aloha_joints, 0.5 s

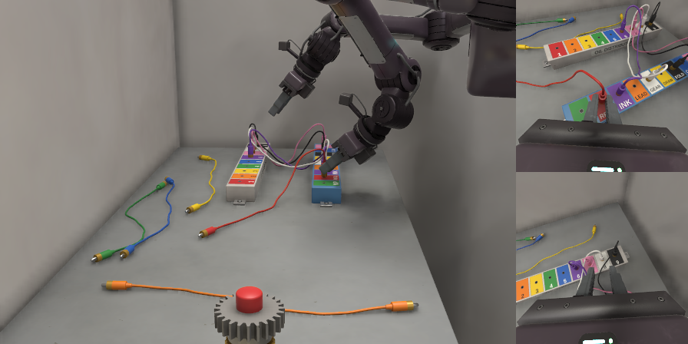R joints 63 46 -64 93 -59 -38 111, 647 -200 151, 61 5 -79, 9 -100 0, 27. L joints 100 -7 -133 114 -62 -51 -157, 433 -16 64, 72 -13 -69, -17 -99 0, 13. Torso joints 792. Base. Camera -12 1230 437, 43 -86 -28, -90 -44 -1
[1.751, -0.127, -2.319, 1.981, -1.076, -0.892, -2.740, 0.12, 1.102, 0.806, -1.125, 1.626, -1.033, -0.661, 1.929, 0.24, 0.792, 0.000, 0.000, 0.000]

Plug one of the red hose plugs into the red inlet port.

[1.747, -0.126, -2.332, 1.967, -1.039, -0.870, -2.773, 0.00, 1.103, 0.805, -1.125, 1.623, -1.034, -0.660, 1.928, 0.24, 0.792, 0.000, 0.000, 0.000]
